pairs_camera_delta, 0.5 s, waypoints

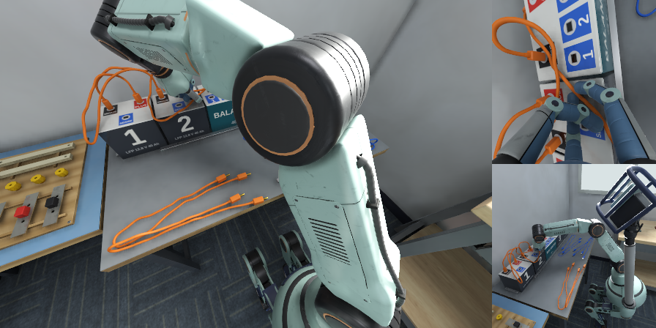R -167 -225 539, 21 5 98, -30 95 2, 17, tips 0 29 102, 10 3 146, -9 4 146. Base. Camera 448, 0 -59 -81

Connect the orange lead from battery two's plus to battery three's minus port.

position x=-28 y=+34 z=-33 grip=-15 thumb thumb_x=+0 thumb_y=+0 thumb_z=+0 index index_x=-6 index_y=-1 index_z=-2 middle middle_x=+6 middle_y=-1 middle_z=-2 | base forward=+0 left=+0 turn_left=+0.0
